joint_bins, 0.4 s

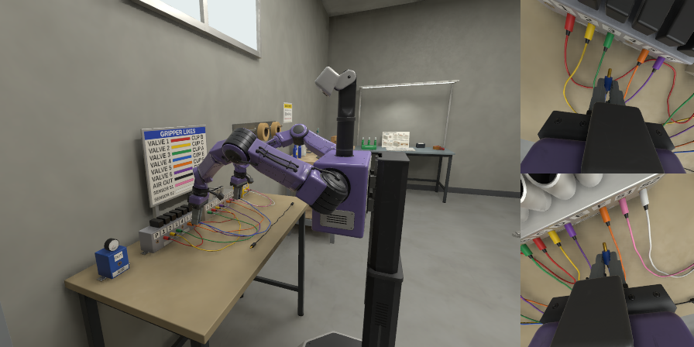R joints 123 21 37 78 -41 -65 67, 631 -199 86, 21 -7 -98, -19 -98 3, 13. L joints 124 14 34 77 -36 -64 69, 629 165 88, 20 7 -98, 20 -98 -3, 12. Torso joints 727. Base. Camera -59 986 521, 41 -89 -22, -91 -41 -2

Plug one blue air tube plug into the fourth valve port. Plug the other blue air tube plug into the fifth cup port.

98 122 140 91 130 131 82 0 99 124 138 93 127 131 86 1 128 128 128 128
